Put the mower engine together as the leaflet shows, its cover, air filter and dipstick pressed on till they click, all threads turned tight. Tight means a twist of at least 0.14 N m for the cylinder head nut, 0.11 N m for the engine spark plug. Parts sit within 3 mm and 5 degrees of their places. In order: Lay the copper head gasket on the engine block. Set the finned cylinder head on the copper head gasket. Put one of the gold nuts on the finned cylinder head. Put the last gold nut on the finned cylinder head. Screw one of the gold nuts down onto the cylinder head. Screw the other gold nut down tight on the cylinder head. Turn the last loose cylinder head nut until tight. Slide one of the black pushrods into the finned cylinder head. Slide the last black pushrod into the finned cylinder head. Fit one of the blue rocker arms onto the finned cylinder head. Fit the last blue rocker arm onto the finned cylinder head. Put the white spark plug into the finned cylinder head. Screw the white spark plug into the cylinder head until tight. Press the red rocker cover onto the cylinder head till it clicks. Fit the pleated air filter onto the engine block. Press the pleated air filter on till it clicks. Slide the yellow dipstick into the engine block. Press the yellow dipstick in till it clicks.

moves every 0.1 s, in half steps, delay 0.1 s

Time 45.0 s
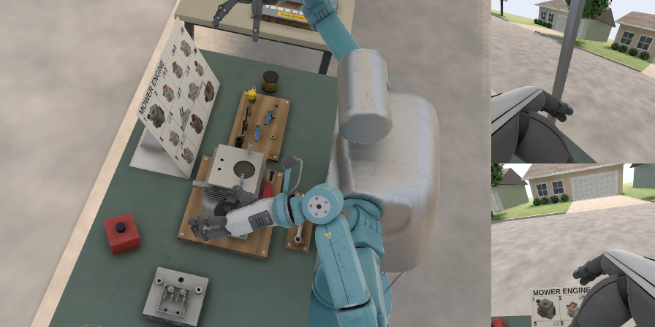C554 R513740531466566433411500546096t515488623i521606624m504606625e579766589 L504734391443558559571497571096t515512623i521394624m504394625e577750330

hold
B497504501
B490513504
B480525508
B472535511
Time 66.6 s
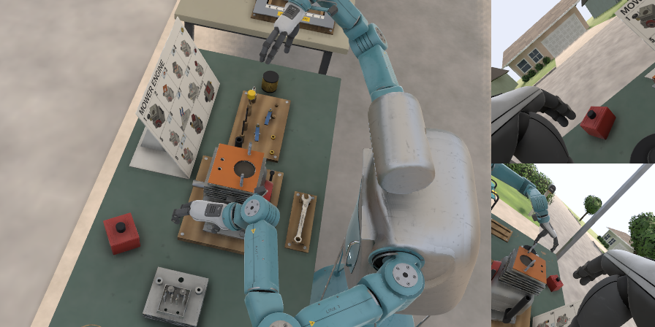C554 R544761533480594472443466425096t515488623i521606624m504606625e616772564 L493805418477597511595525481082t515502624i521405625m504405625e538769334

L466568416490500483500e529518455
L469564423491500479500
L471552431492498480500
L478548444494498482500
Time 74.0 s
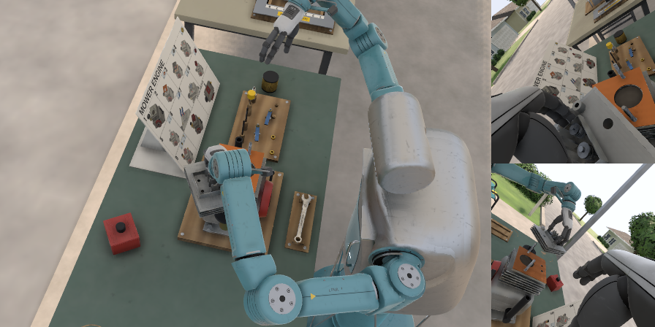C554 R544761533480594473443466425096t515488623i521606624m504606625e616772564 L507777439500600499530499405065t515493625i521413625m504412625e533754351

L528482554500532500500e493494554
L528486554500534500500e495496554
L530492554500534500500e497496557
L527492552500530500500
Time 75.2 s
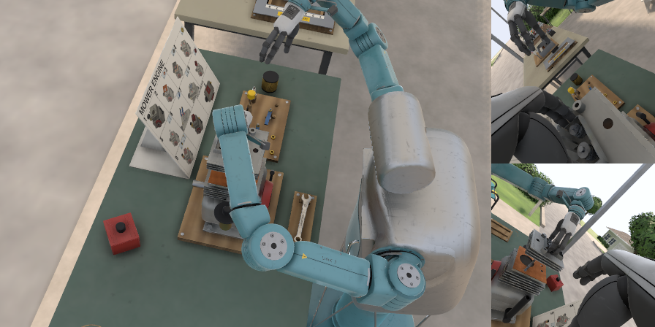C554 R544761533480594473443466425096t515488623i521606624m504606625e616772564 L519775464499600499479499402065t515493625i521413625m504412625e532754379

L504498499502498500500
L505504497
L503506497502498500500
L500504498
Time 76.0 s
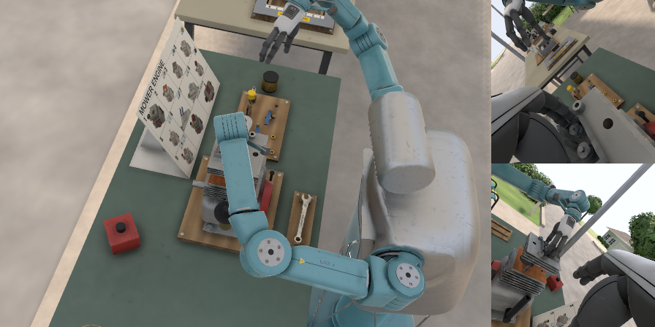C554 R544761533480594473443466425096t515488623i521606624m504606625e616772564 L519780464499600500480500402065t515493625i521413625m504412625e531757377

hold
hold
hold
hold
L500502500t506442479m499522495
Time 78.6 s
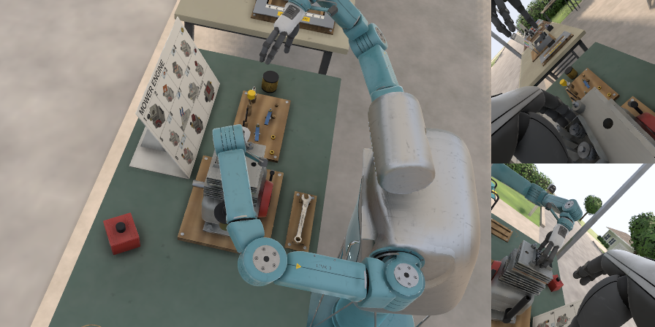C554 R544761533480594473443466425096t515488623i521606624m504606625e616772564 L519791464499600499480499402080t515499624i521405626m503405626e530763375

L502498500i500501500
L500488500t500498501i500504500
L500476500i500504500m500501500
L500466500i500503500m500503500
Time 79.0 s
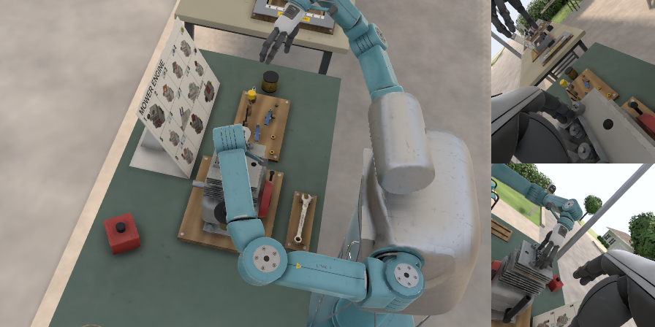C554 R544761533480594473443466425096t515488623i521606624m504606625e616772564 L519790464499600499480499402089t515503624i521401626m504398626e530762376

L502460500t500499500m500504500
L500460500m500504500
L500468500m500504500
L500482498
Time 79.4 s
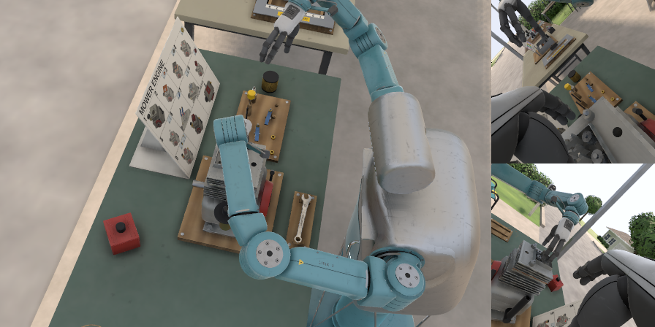C554 R544761533480594473443466425096t515488623i521606624m504606625e616772564 L519782464499600499480499402084t515502625i521404626m504402625e530758377

L500494500
hold
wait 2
Ri499500500m500493500
Ri497500500m500467494
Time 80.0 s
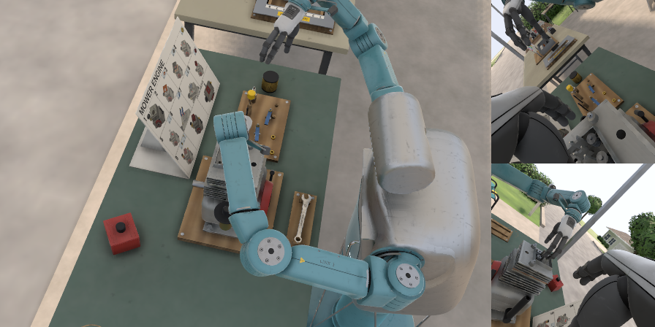C554 R544761533480594473443466425096t515488623i521606624m504606625e616772564 L519779464499600499480499402082t515502625i521404626m504404625e531757378

Ri495500500m501445473
Ri495500500m502450457
Rm502473461
hold
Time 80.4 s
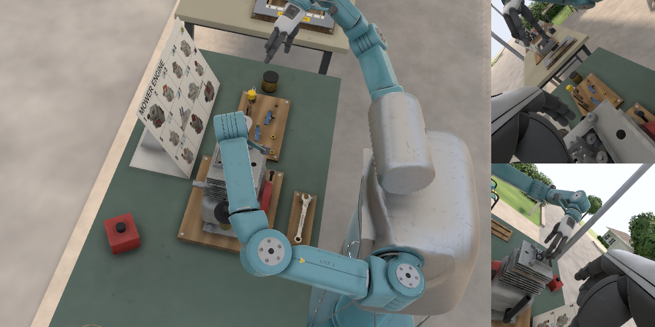C554 R544761533480594473443466425075t515488623i517605624m505552600e616772564 L519779464499600499480499402082t515502625i521404626m504404625e531757378

Rm500498492
Rm500499494
hold
hold
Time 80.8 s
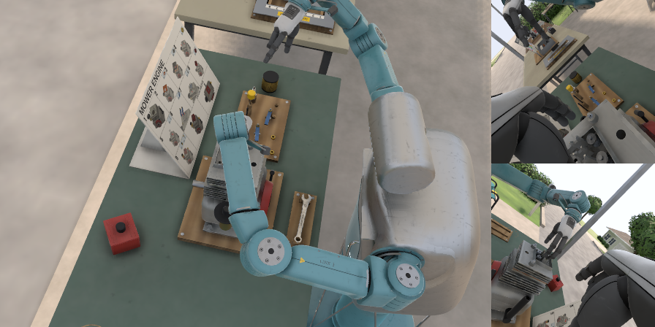C554 R544761533480594473443466425072t515488623i515605624m506544577e616772564 L519779464499600499480499402082t515502625i521404626m504404625e531757378

hold
R501520494505502503500t500502501i500492502 L499492479502496500500
R505544489508502508500t500507502i500487502 L496486456506492499500e497498444
R508564481512504511500t500512501i500484497 L494480429510490500500e499500416
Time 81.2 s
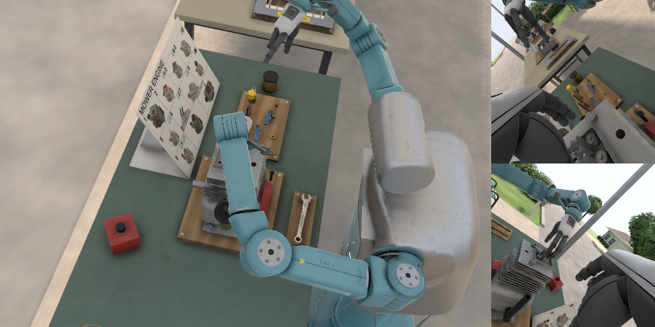C554 R544763533479594474443466425070t515488623i515604624m506544574e618772564 L519779463499600500481499402082t515502625i521404626m504404625e531757376

R509578478516504512500t500512501i500488494e604440488 L494476410512486501500e504506398
R510588476518504512500t500510500i500490487e589444482 L493474398515484499500e511516385
R508596475516506512500i501489486e566460481 L491476389515482497500e522516382
R508596475512506509500t500502497i501490489 L490472385515482497500
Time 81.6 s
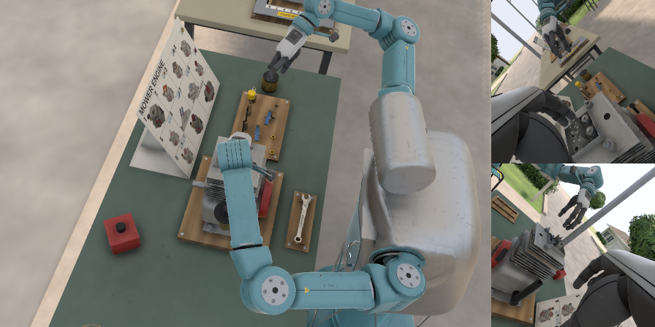C554 R545779529470594485444470423046t515502626i515584618m506544574e638762562 L518774445498600509491509401082t515502625i521404626m504404625e531758355

R510594476509506504500t500505493i501490495 L492470385515482499500
R507594477508508500500t501510485i501491498 L492472387515482499500
R505594479507508496500t501511484i501495500 L491474389515482499500
R506594477504506491500t501510488i501495500 L492476395515484499500e559510417
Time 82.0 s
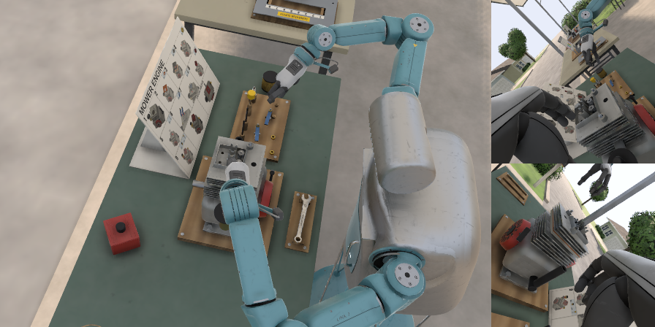C554 R547800524466594494441474424032t516510618i517571608m506544574e645757559 L516768420496598521505521402082t515502625i521404626m504404625e540762330

R506592477503506488500t500509495 L494478404513484499500e558508429
R503594478502506482500t501510498 L495480419511486498500
R503592478499506477500t500503499i500497499 L495484433509490498500
R503588480499506477500t501509497i502488495m500500498 L494486447506492499500
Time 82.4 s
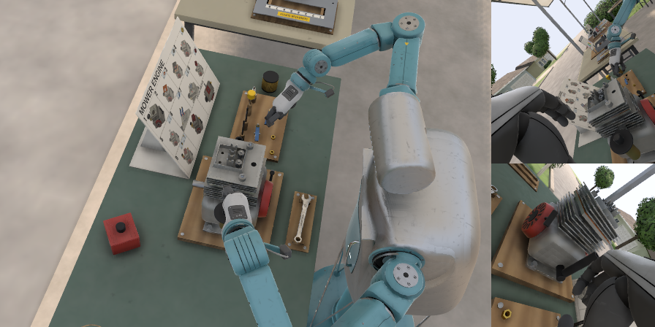C554 R548821519475597498435482426017t517523607i518566608m506544574e639759561 L514763399494595530517531406082t515502625i521404626m504404625e553765315

R502582482499504477500t500501500i499500500m500500501 L497490460504494499500
R502570484499504477500t500502501m500500501 L499496479502496500500
R501558488498504481500t500500501i499506502
R501544494
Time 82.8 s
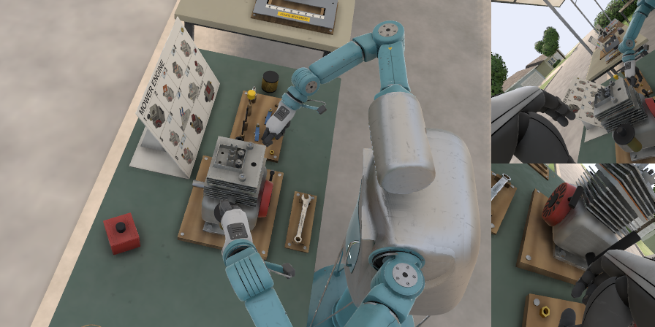C554 R549839515492600497431493428011t517527606i518563607m506543574e630770564 L514761391492594534521534409082t515502625i521404626m504404625e558767310

R500532498501500496500
R500518500
L500500500
hold
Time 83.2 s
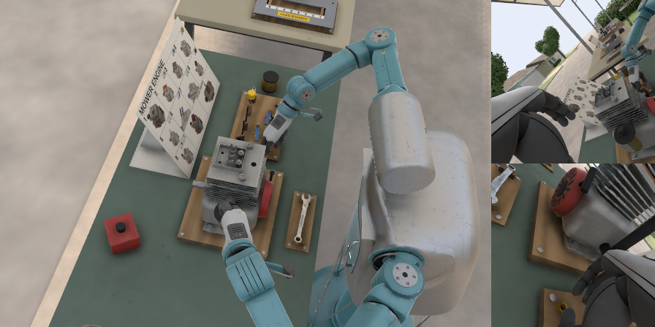C554 R550846514497600497430496429011t517528606i518565607m506543574e627776564 L514761391492594533521534409082t515502625i521404626m504404625e558767310

hold
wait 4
R500510500
R500522500500502500500
R500524500
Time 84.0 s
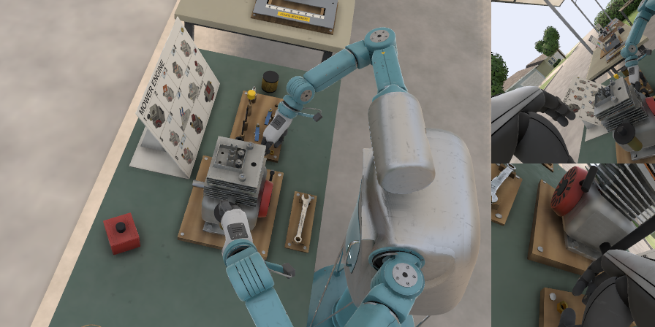C554 R550847514497600498430496429011t517528606i518565607m506543574e627776564 L514761391492594533521534408082t515502625i521404626m504404625e558766310

R502518499
R502510499
hold
hold
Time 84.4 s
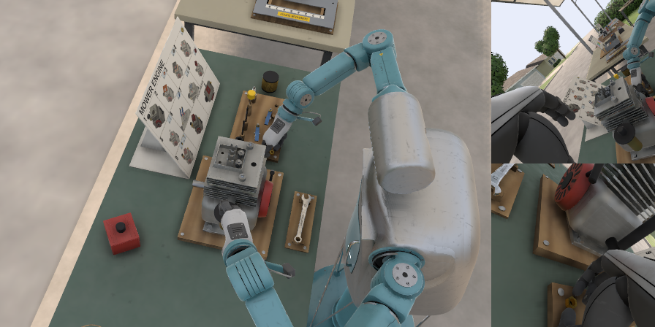C554 R550851514497600498429496430011t517528606i518565607m506543574e626778564 L514761391492594533521534408082t515502625i521404626m504404625e558766310

Rt501504501i501496501
R500502500
Ri500495500
Rt500503500i500495500
Ri500495500
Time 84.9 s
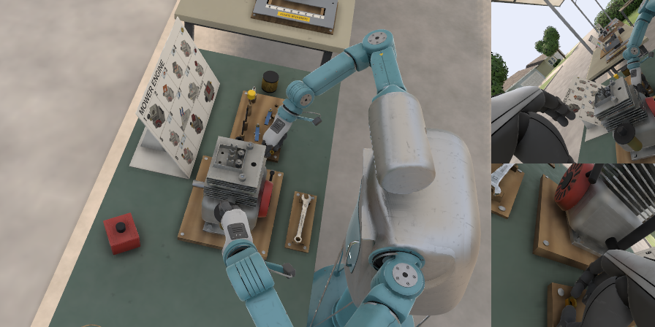C554 R550850514497600498429496430005t518532606i518561608m506543574e626778564 L514761391492594533521534408082t515502625i521404626m504404625e558766310

Rt500502500i500495500
Rt500499500i500499500
Rt501501499i501498499m500500498
Rt501503498i501497498m500500497
Rm500500497
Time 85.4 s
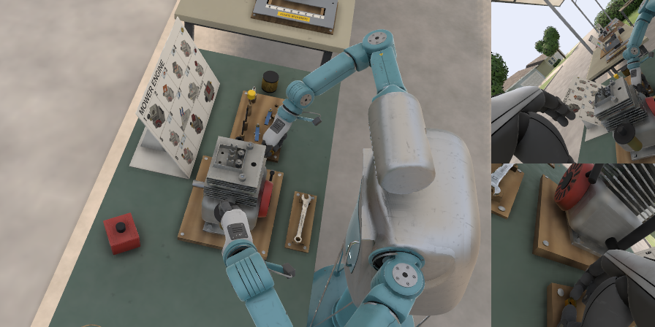C554 R550850514497600498429496430003t517532606i519558608m506543574e626778564 L514761391492594533521534408082t515502625i521404626m504404625e558767310

R500498500t500504499i500496498m500500497
R500492500t500503499i500495498m500500497
R500486500m500500497
R500484500m500500497
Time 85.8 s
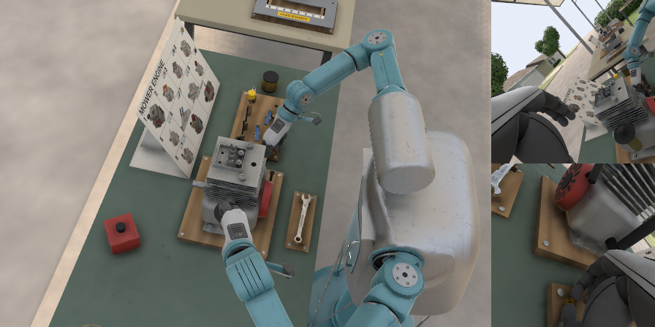C554 R550850514497600498429496430002t518534606i518558608m506544570e626777564 L514761391492594533521534408082t515502625i521404626m504404625e558767310

R500484500
R500484500m500500497
R500488500
Rm500500497
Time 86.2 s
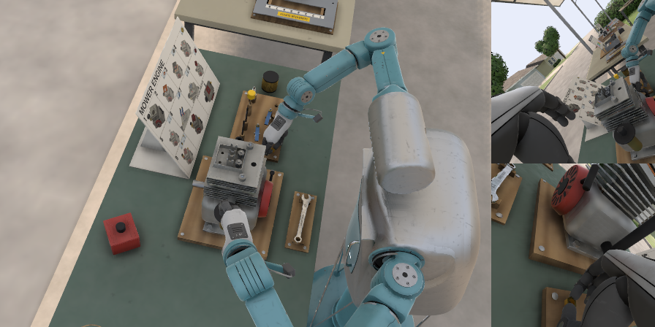C554 R550846514497600498429496430002t518534606i518557608m506544567e627776564 L514761391492594533521534408082t515502625i521404626m504404625e558766310

hold
hold
R496478491498494500500m500501499
R491454479498486500500
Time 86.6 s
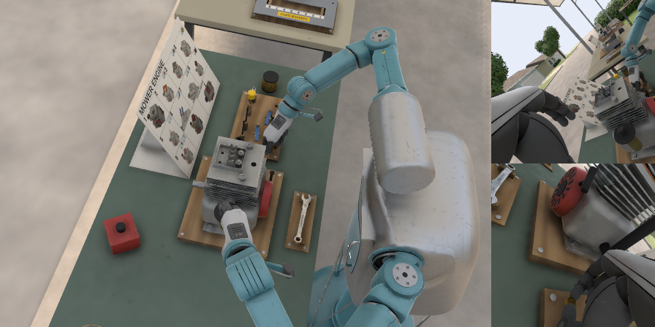C554 R550846514497600498429496430002t518534606i518557608m506544564e627775564 L514761391492594533521534408082t515502625i521404626m504404625e558766310

R487434470500478500500
R484420463500472500500
R483410459500470500500
R481408457500470500500
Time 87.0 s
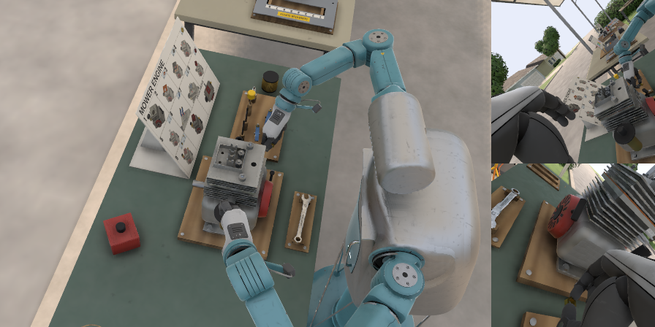C554 R547832508497600497441496420002t518534606i518557608m506545563e623778564 L514761391492594533521534408082t515502625i521404626m504404625e558766310

R480406456500470500500
R479406458500470498500
R481408457500468498500e399514474
R480412452500466500500
